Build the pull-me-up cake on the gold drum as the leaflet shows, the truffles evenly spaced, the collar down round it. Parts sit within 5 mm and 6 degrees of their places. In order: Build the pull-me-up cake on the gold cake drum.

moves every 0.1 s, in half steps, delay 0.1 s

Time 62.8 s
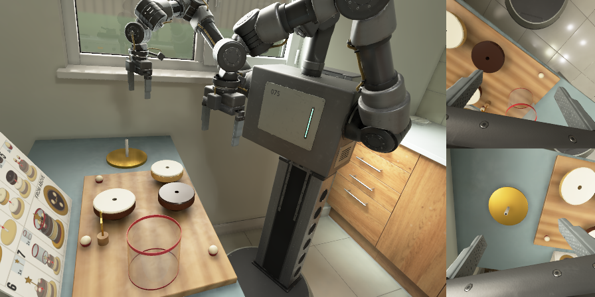C526 R430580507500600500570500429110e469496556 L509578423500600500570500429110e568481402

hold
R500496500 L500496500
R500484500e500486500 L500484500e500486500
R500470500e500470500 L500470500e500468500
R502454500e500456500 L500454498e500456500
R502446500e504450499 L502446498e504452501
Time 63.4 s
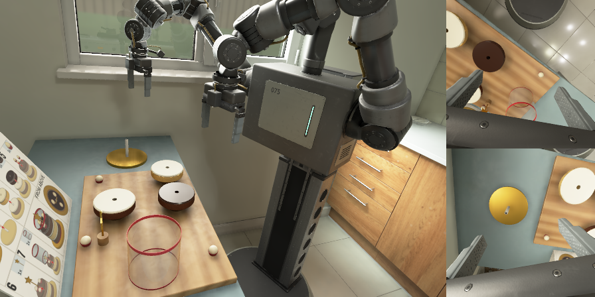C526 R430577507500600500570500429110e469493556 L509575423500600500570500429110e568478402

R502446498e504450499 L502446500e506452501
R500450498e502454498 L502452500e502454500
R500454500e500456500 L500456500e500456500
R500458500e500458500 L500458500e498458500
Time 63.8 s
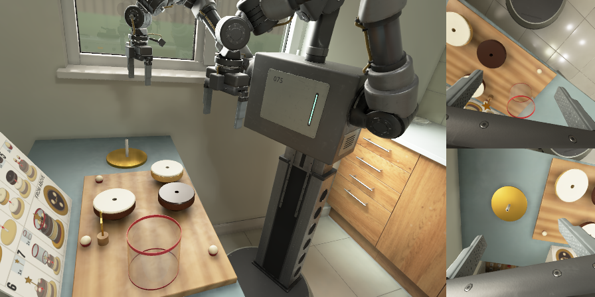C526 R431565507500600500570500429110e470481555 L509563423500600500570500429110e569466402

R500458500e500456500 L500458500e500456500
R500456500e500456500 L502456500e500456500
R500456500e500456500 L502456500e500456500
R500456500e500456500 L500456500e500456500
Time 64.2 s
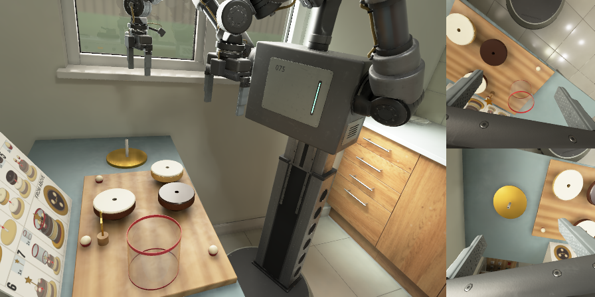C526 R430557507500600500570500429110e470475555 L509556423500600500570500429110e569460402

R502460500e498458502 L500460500e498458500
R500466500e495462503 L500466500e494460499
R500478500e493472503 L500478500e495468497
hold
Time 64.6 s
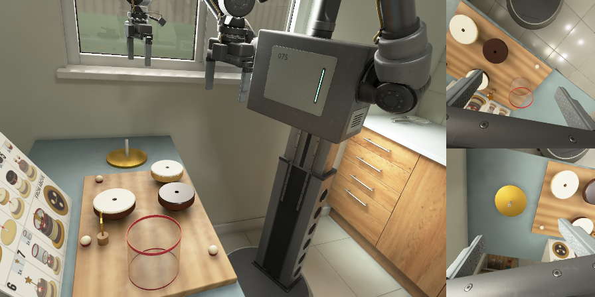C526 R431549507500600500570500429110e470466556 L509547423500600500570500429110e569451402

hold
hold
hold
hold
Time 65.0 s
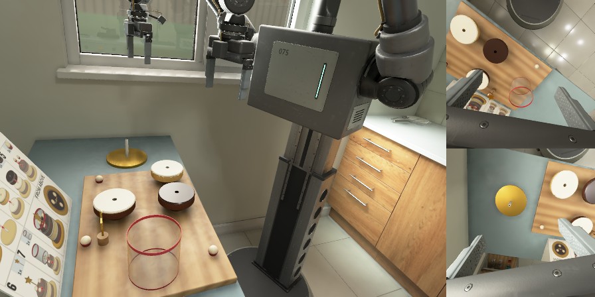C526 R430548507500600500570500429110e469465556 L509547423500600500570500429110e568449402

hold
B495500507
B484500520
R502498498 L504498499 B472499536
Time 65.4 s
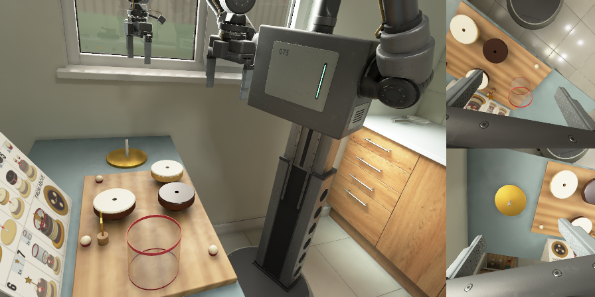C526 R431549505500600500572500431110e469465555 L511547422501600500572500431110e572449404

B461498550
B452497561
R510494502 B446497567
L504498503 B443496572
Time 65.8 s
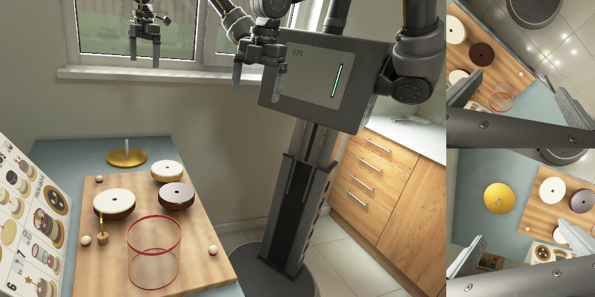C526 R441548495500600500581500442110e470465550 L533546424500600500581500442110e590449412

B442496573
B444496570
R498500500 B449497563
B458498553
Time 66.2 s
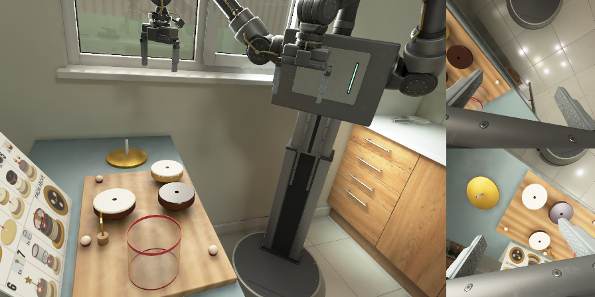C526 R456548482500600500592500460110e473464542 L561546433500600500592500460110e621449433

R498500498 B466498542
B478499528
R495504497 L493504494 B490499512
R494504499 B503500507
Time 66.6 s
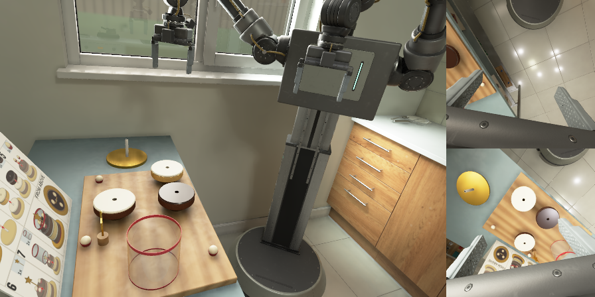C526 R466547478500600500596500471110e476464538 L576546441500600500596500471110e637449450

L493502494 B514500516
R498502491 B524500531
B534501545
R505500487 L506502489 B542502558
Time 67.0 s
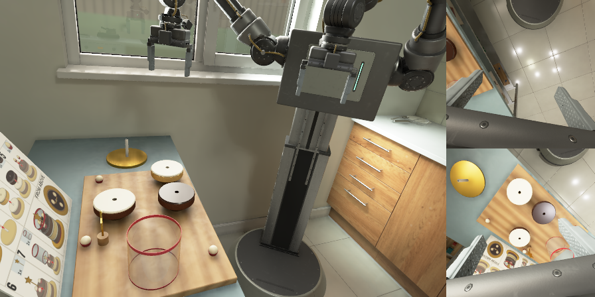C526 R466548464500600499597500476110e474465528 L577546433500600499597499476110e638449446

B549503565
R504500493 L506502493 B555503571
B559504575
B561505580
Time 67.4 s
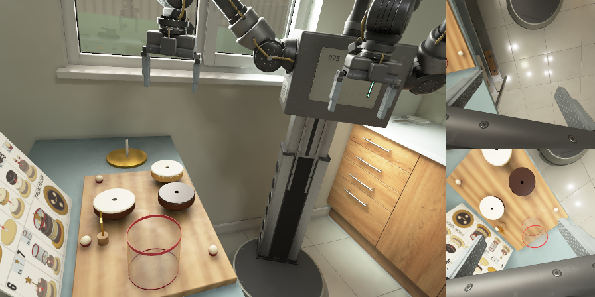C526 R477548414500600500600500495110e473464483 L592546405500600500600500495110e648449432

B561505580
B560504576
B556504570
B553504567
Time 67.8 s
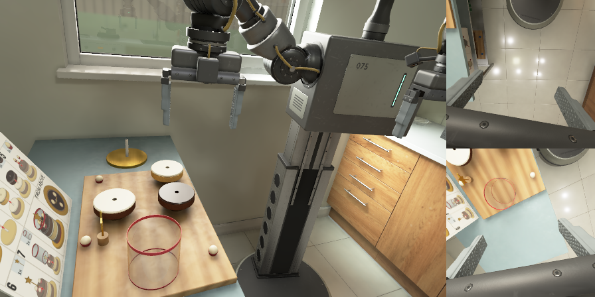C526 R502548360500600500598500518110e482464426 L616547377500600500598500518110e665449417

B544503555
B537502545
B528501534
R496498507 B517501521
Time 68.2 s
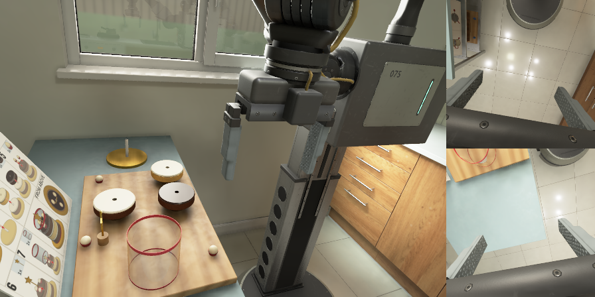C526 R529548324500600501594500534110e500464380 L638547361500600501594500534110e681449407

R494498509 L494496507 B508501509
R492498511 L492496509 B502501498
B502501489
B504501481
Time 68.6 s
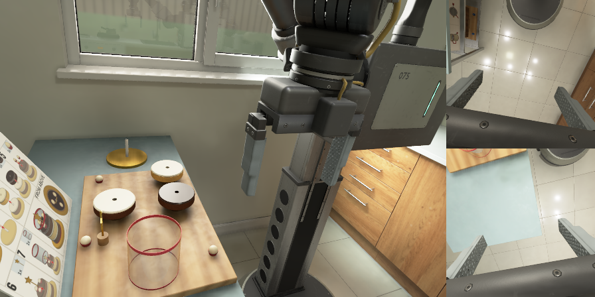C526 R530548322500600500594500535110e502464377 L639546360500600500594500535110e682449405

B506500473
R503502495 B507500466
R500500498 L501502496 B509500459
B511500452
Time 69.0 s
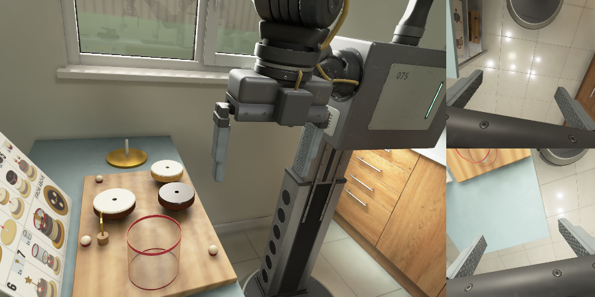C526 R520548327500600500596500528110e497465383 L632547355500600500596500528110e679449399

R495498505 L495498503 B512500445
B513500438
B514500434
B516499428
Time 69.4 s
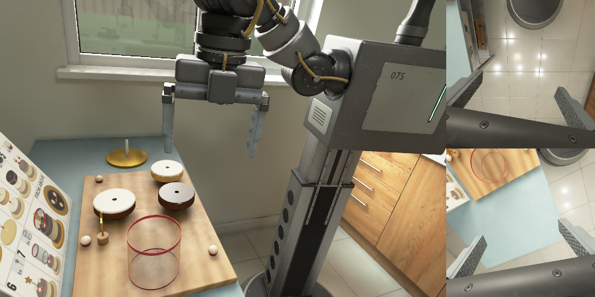C526 R499548343500600500600500509110e487465403 L615546349500600500600500509110e668449381

B517499423
R500500502 B518499419
B519499417
B519499414
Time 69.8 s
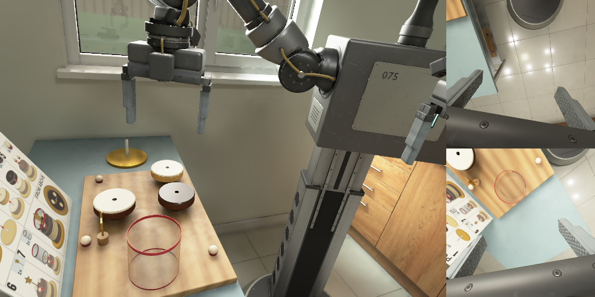C526 R482548362500600500599500489110e482465420 L596546345500600500599500489110e657449369

L500500502 B519499412
B519499411
B520499411
B520499411
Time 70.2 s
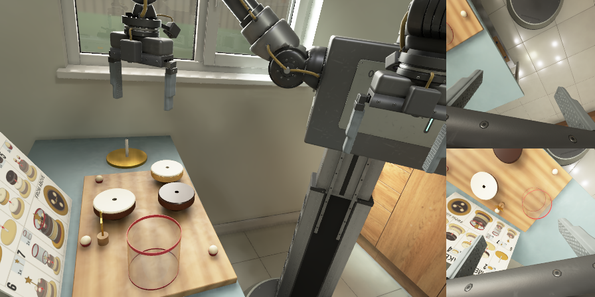C526 R463548395500600500593500462110e480465454 L569546347500600500593500462110e631449351

B519499413
B519499414
B518499418
B517499420
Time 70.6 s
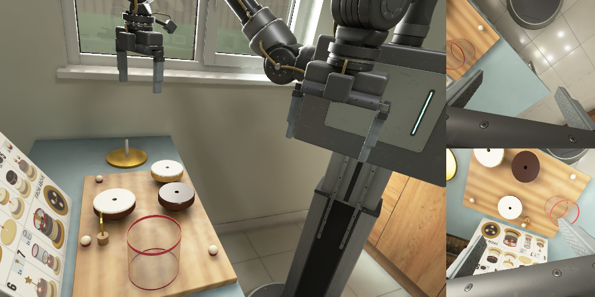C526 R456548422500600500583500443110e484465474 L549546353500600500582500443110e613449344

B517499424
B516499429
B514499435
B512499443
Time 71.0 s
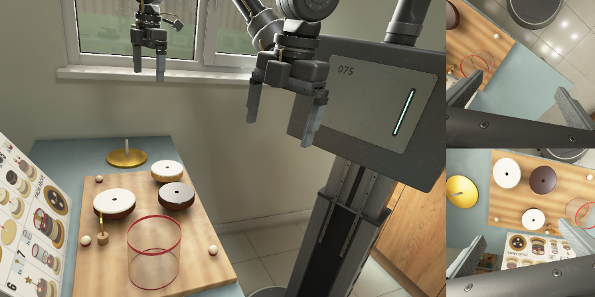C526 R454548453500600500567500426110e496465500 L529546365500600500567500426110e587449341

R502498498 B512499449
B511499456
B508499464
L501500496 B506499471
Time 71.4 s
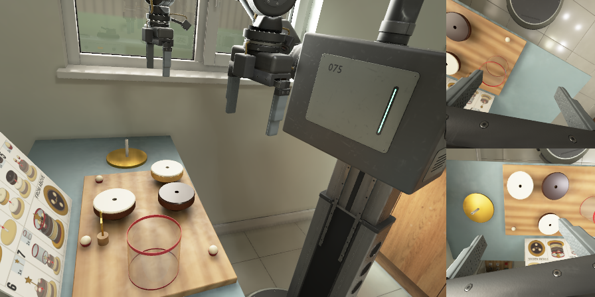C526 R457548469500600500558500418110e502465509 L520546372500600500558500418110e576449342

R500500498 B505500480
B504500488
R501498496
L501500496
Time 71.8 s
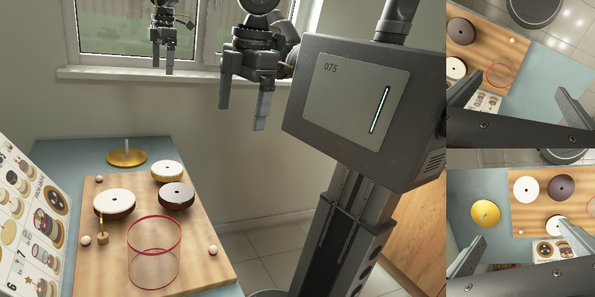C526 R458548476500600500553500415110e507465514 L516546376500600500553500415110e569449343

hold
hold
hold
hold
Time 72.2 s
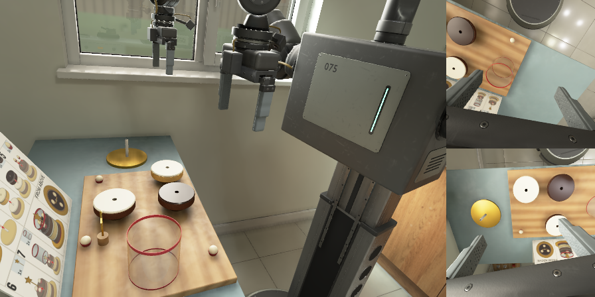C526 R458548476500600500553500415110e507464514 L516546375500600500553500415110e569449342

hold
R502524492490502500481
R501552484480504500500
R500576480469506500500
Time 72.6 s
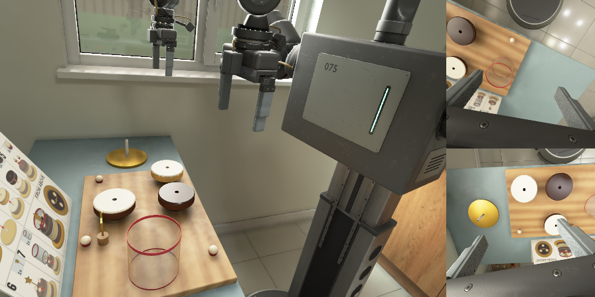C526 R458551474500600496552496415099e506466516 L517546375500600500553500415110e569449342

R495588474464508499500
R492592468460510496500
R488590461460512496500
R484586458460514494500
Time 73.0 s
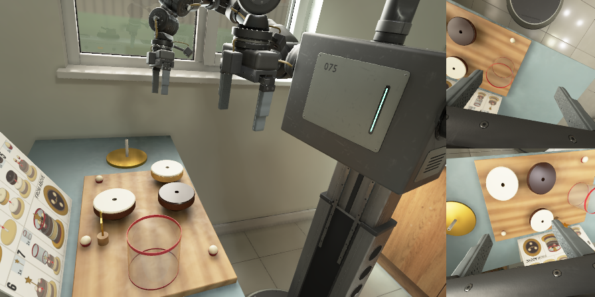C526 R457570468501595468546471416091e502493532 L516546376500600500553500415110e569449342

R483584456460514494500
R479580455461514492500
R475578452461514490500
R471576453462514488500
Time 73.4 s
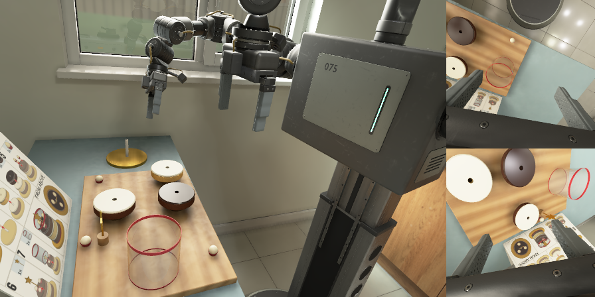C526 R453587459502582443535446423091e500518537 L516546376500600500553500415110e569449342

R469576451462514488500
R468574448460514486500
R466570448460514484500
R463568450462512484500
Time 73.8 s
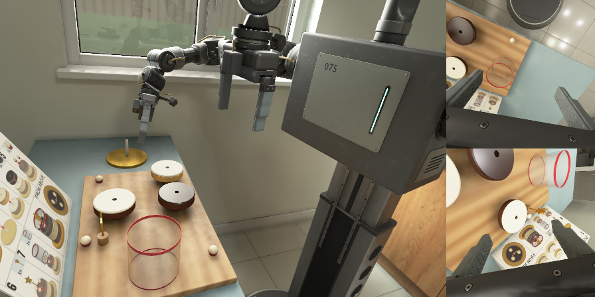C526 R446602449503564423522424438091e497541535 L516546375500600500553500415110e569449342

R461570449463512482500
R461564449463512480500
R465558452467510481500
R471546461474508487500
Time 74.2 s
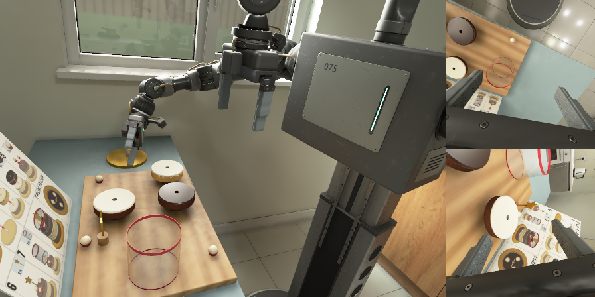C526 R440614440504544410509410456091e495560526 L516546376500600500553500415110e569449342

R478534469480506490500
R487518483489504494500
hold
R500500500500500500500
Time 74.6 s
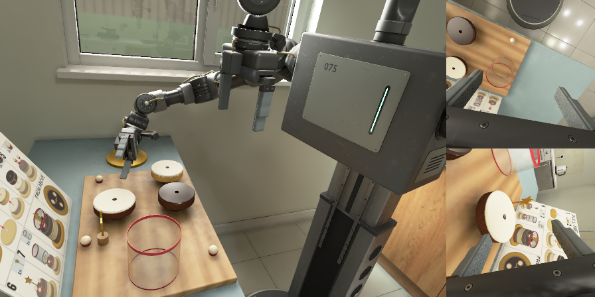C526 R436620435504533406501406467091e492570516 L516546375500600500553500415110e569449342

hold
hold
R501522496
R502546492
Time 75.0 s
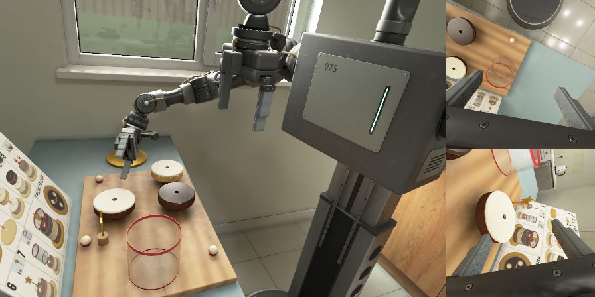C526 R436620435504533406502405467091e491570516 L516546375500600500553500415110e569449342

R503564486
R500566478
R503552466
R503530456
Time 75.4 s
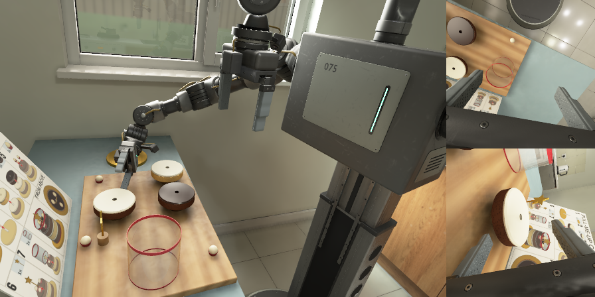C526 R436632432504532405501405468091e490574510 L516546376500600500553500415110e569449342

R503512456
R502504460
R501500476
hold
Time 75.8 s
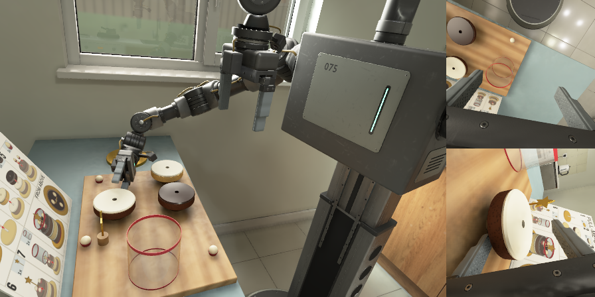C526 R436635423504533406502405467091e489579504 L516546375500600500553500415110e569449342

hold
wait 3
R500498500500500500460
R500498500500500500460
R500500500500500500460
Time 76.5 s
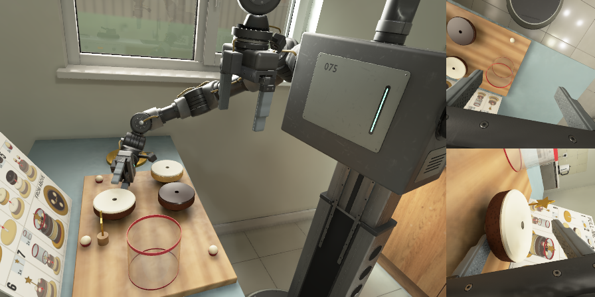C526 R436635423504533406501406467091e489579504 L516546375500600500553500415110e569449342

R502500500500500500460
R502500498500500500460
R500498498500500500468
hold
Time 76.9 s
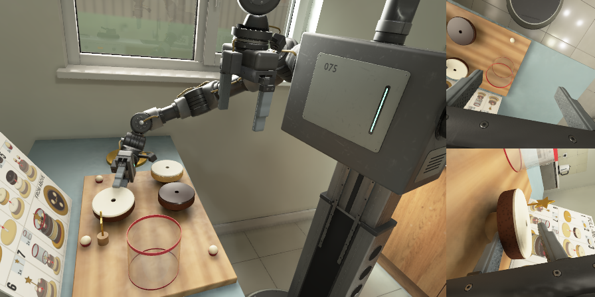C526 R437635423504533406501406467040e489579504 L516546376500600500553500415110e569449342

hold
hold
hold
hold
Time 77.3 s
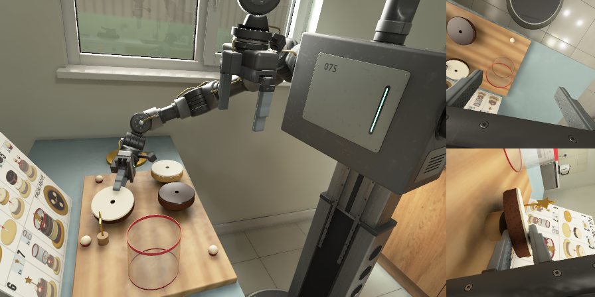C526 R436635423504533406501406467026e489579504 L516546375500600500553500415110e569449342

hold
R502498500
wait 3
R499476514498504500500
R496456530498510500500
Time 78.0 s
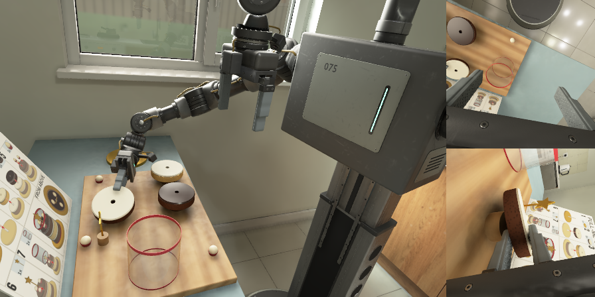C526 R437635423504533406501406467026e489579504 L516546376500600500553500415110e569449342

R490450559496518501500
R487458583494526501500
R484468601494532501500
R483476605494534501500e573488574
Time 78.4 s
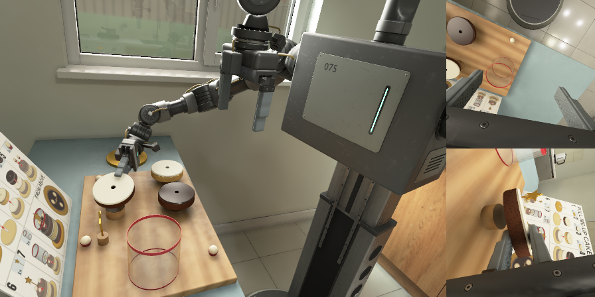C526 R434626436490531405497405469026e501577520 L516546375500600500553500415110e569449342

R482484607494536501500
R482488609493536503500
R482494609493536503500
R483496611493536503500
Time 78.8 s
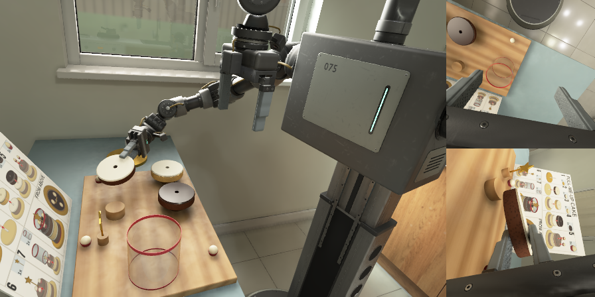C526 R431623458467527410491404474026e515575531 L516546375500600500553500415110e569449342

R483498611493536503500
R483498611495534503500
R482500611495534503500
R481500612495536503500
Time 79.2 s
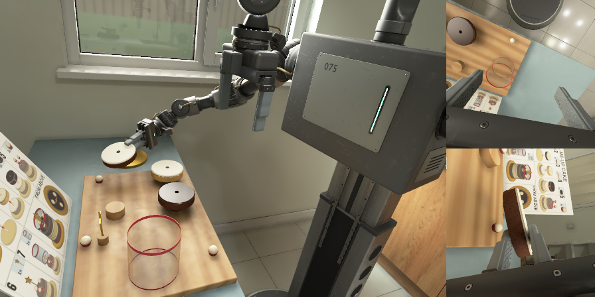C526 R427622480446524419487403480026e526577536 L516546376500600500553500415110e569449342

R483502611495536503500
R485502611495536505500e540512504
R484504607495534505500
R487504595497530504500
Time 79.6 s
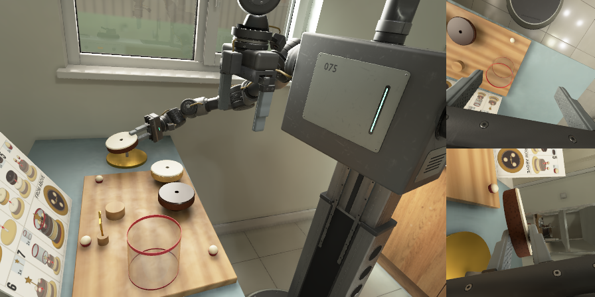C526 R424622503427520435485402487026e534579537 L516546376500600500553500415110e569449342

R489506575497524504500
R493508554498518502500
R496506530500512502500
hold
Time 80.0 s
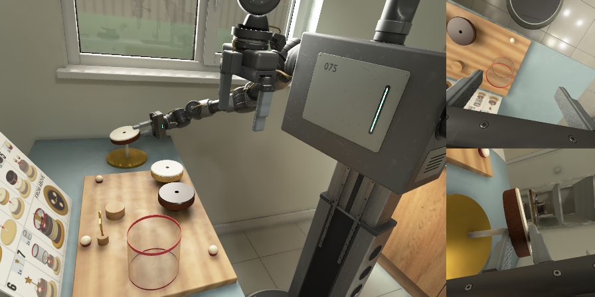C526 R422624517418518446485402491026e536581536 L516546376500600500553500415110e569449342

hold
hold
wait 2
R500500498
hold
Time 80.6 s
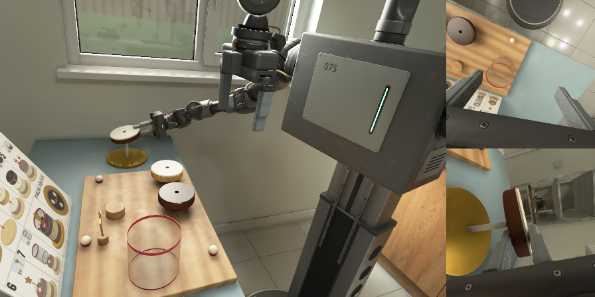C526 R422624518417518448485402490026e536581536 L516546376500600500553500415110e569449342

hold
R502498498
hold
hold
R504504499497500505500
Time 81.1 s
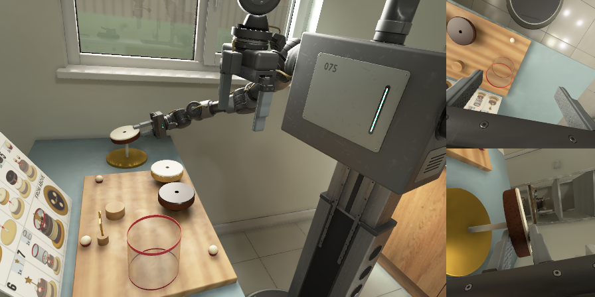C526 R422624518417518448485402490026e537581536 L516546376500600500553500415110e569449342

R506512499494500507500
R506518499495500505500
R502516500
R502520500
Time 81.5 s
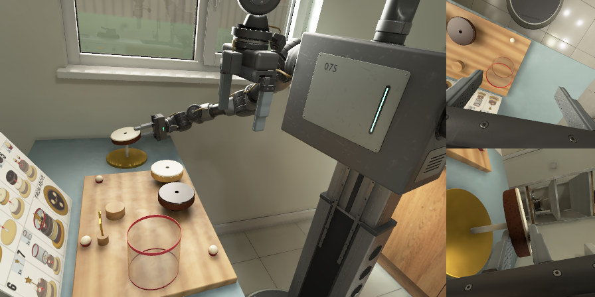C526 R423627518416514447488401493026e536584534 L516546376500600500553500415110e569449342

R502518500
hold
hold
hold
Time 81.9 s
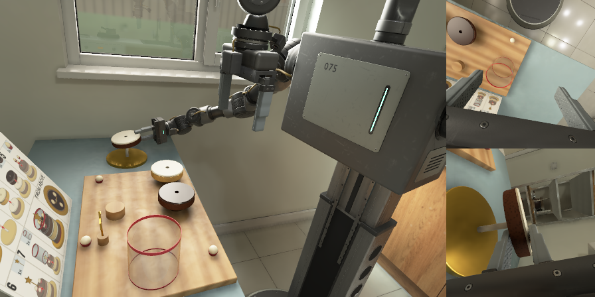C526 R423630518416514447488401493026e535585533 L516546376500600500553500415110e569449342

hold
hold
R500500498500500500527
hold
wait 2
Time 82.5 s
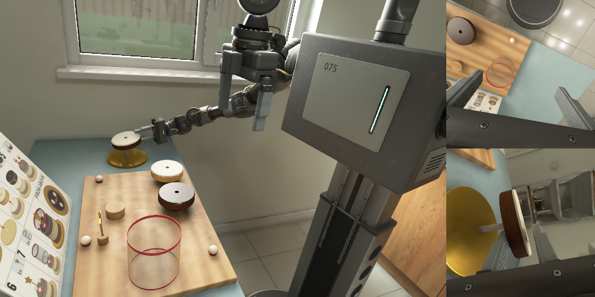C526 R423630518416514447488401493043e535585533 L516546376500600500553500415110e569449342

hold
hold
R500504500503500495500
R498516500511500486500
R496524497517500477500
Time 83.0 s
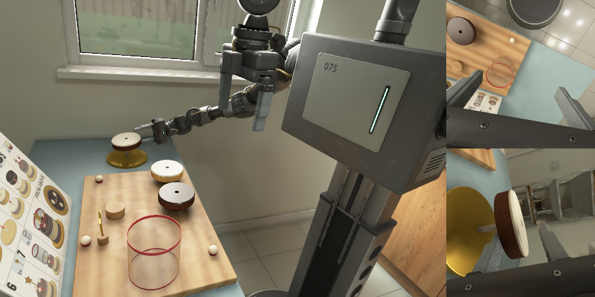C526 R423630518416515447487401492053e535585533 L516546376500600500553500415110e569449342

R495530497518500471500
R495530495519500469500
R495532497521500468500
R498532498521500468500
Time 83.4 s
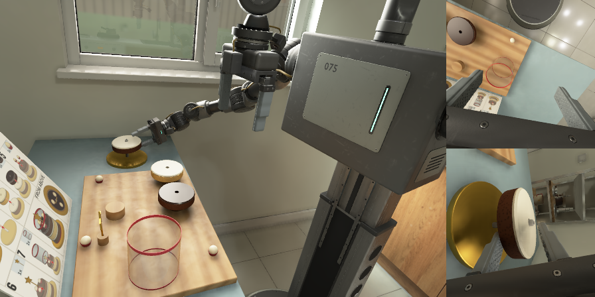C526 R422636517421536450469407481053e532579536 L516546376500600500553500415110e569449342

R500532500521498468500
R502528500519500469500
R504524503518500471500e460460508
R509518504517500475500e468464508
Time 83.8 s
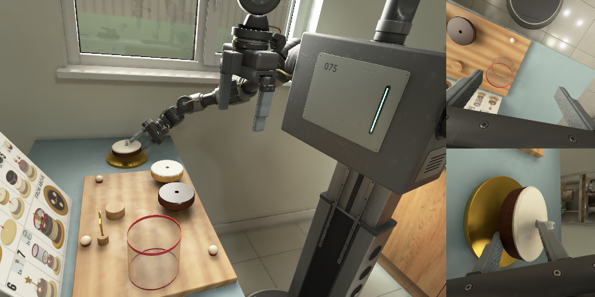C526 R421643517433561458448421467053e523571538 L516546376500600500553500415110e569449342

R514510509512500480500
R520506512506500489500
R527502516
R524500513
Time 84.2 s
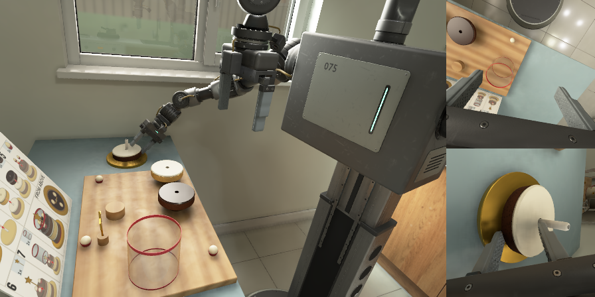C526 R424645519441571462440430462053e521567539 L516546375500600500553500415110e569449342

R513498507
hold
hold
R500500500
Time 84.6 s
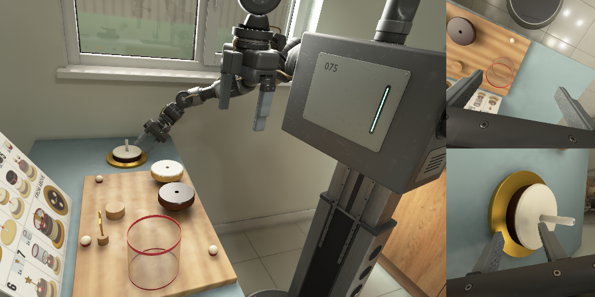C526 R427645520441572462440430462053e524567541 L516546376500600500553500415110e569449342

R500496500
R502472500
R505446497500498500500
R522436482496490507500
